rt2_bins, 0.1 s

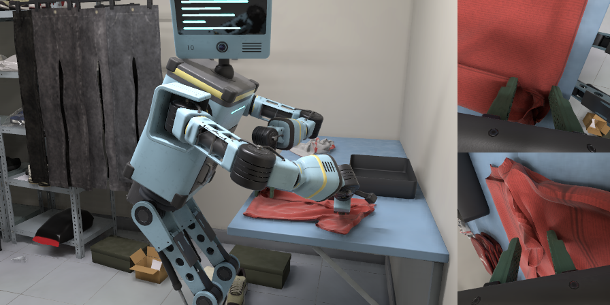R 540 -77 852, -1 76 -65, 2 -65 -76, 36. L 267 -20 844, 1 -1 -100, -100 -1 -1, 45. Base. Camera 567 -1427 1361, -29 93 -25, 96 29 0

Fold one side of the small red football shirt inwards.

0 128 128 129 128 128 128 169 128 128 128 128 128 128 152 128 128 128
